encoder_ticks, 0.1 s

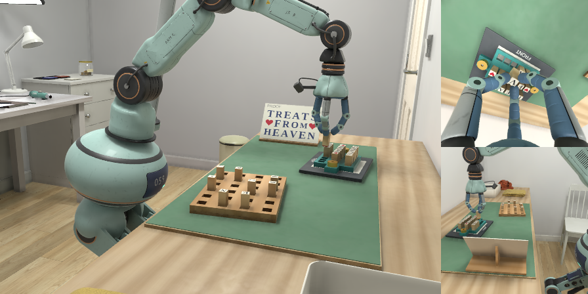R joints 2 27 75 1 66 -86, 557 -20 115, 0 0 -100, 12 99 0, 17, tips 0 -17 146, 14 8 145, -15 8 146. Torso joints 155. Base. Camera 652 -1195 345, -31 92 -24, 94 33 3
2072,2360,2901,2056,2804,1074,17,0,-17,146,14,8,145,-15,8,146,155,0,0,2048

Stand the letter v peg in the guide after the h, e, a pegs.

2067,2352,2915,2042,2786,1071,2,0,-15,145,11,7,144,-12,7,145,155,0,0,2048
